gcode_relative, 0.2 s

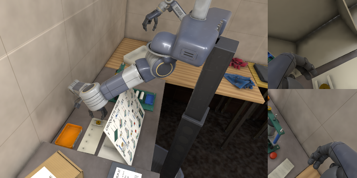R 422 -403 1238, 0 0 -100, 71 71 0, 42, tips 15 18 125, 24 76 125, 7 75 125, -10 41 66, -22 39 59. L 388 242 876, 0 0 -100, 87 49 0, 43, tips 15 -18 124, 24 -76 126, 6 -76 125, -10 -41 66, -21 -39 60. Base. Camera -123 825 1744, 34 -69 -63, -85 -52 10

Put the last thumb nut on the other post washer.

T1 G91 G1 X0.0 Y0.0 Z0.0 A0.0 B0.0 C0.0 S42.6
T2 G91 G1 X0.1 Y-0.4 Z-6.5 A0.2 B0.1 C-0.9 S43.1
